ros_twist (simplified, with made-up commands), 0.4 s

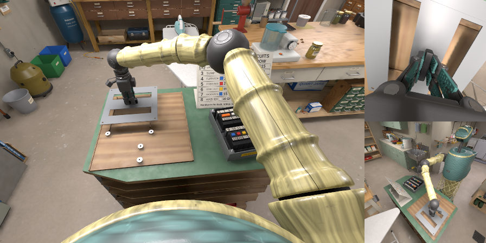R 812 264 981, 1 0 -100, 100 9 1, 16. Base. Head -1 48. Camera 129 -1 1566, 67 -1 -74, -2 -100 0

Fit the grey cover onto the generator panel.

twist: {linear: {x: -0.108, y: -0.170, z: 0.075}, angular: {x: 0.01, y: 0.00, z: 0.03}}
gripper: {position: 0.007}
cmd_vel: {linear: {x: 0.000, y: 0.000}, angular: {z: 0.000}}
head: {pan: 0.00, tilt: 0.00}
